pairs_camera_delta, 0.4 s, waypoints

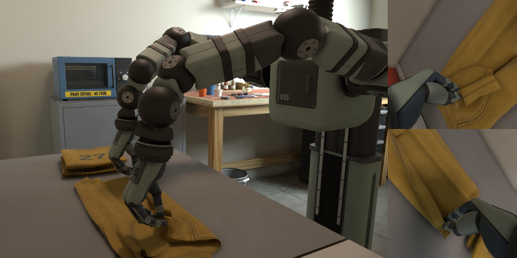R -165 115 888, 41 82 40, -77 54 -34, 0, tips 13 31 105, 17 43 106, 7 43 105, -10 38 103. L -66 159 590, 41 82 39, 77 -54 33, 0, tips 13 -33 105, 19 -44 106, 6 -42 106, -10 -39 102. Base. Camera 310, 1 -98 -19

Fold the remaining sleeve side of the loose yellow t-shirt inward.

R: position x=-1 y=+4 z=+1 rotation rx=+1.0 ry=+0.4 rz=-1.7 thumb thumb_x=+4 thumb_y=+33 thumb_z=-18 index index_x=-1 index_y=-19 index_z=-10 middle middle_x=-3 middle_y=-9 middle_z=-5 ring ring_x=+0 ring_y=+0 ring_z=+0 | L: position x=-2 y=+16 z=+2 rotation rx=+1.0 ry=+0.4 rz=-1.9 grip=+1 thumb thumb_x=+4 thumb_y=-33 thumb_z=-18 index index_x=-3 index_y=+18 index_z=-9 middle middle_x=-2 middle_y=+12 middle_z=-6 ring ring_x=+0 ring_y=+0 ring_z=+0 | base forward=+0 left=+0 turn_left=+0.0
